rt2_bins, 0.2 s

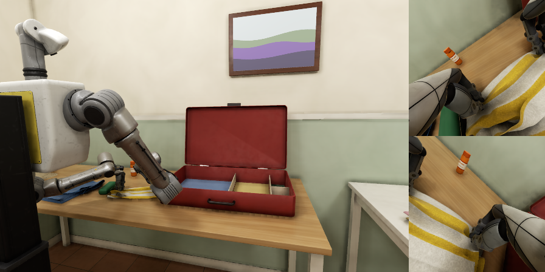R 614 -98 19, 1 1 -100, 95 31 1, 0, tips 18 48 133, 26 54 135, 6 61 135, -11 51 131. L 552 102 19, 1 0 -100, -98 -21 -1, 0, tips 17 -41 134, 25 -52 135, 9 -54 135, -11 -51 131. Base. Camera -506 -756 509, 95 29 -14, 29 -96 -2

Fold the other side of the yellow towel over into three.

0 128 128 134 128 128 128 255 128 128 128 128 128 128 128 128 128 128 128 128 128 128 133 128 128 128 255 128 128 128 128 128 128 128 128 128 128 128 128 128 128 128
